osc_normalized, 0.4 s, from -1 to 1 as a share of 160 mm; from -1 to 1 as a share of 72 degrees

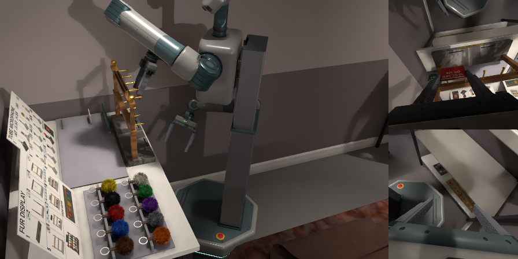R 261 -66 641, 24 55 -80, 96 -22 14, 128. L 460 -9 1001, 34 28 -90, -58 82 4, 79. Base. Camera -170 1527 1828, 17 -82 -54, -97 -23 5

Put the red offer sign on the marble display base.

[0.000, 0.000, 0.000, 0.000, 0.000, 0.000, -1.00, -0.083, 0.099, -0.525, 0.013, 0.020, -0.001, -0.08, 0.000, 0.000, 0.000]
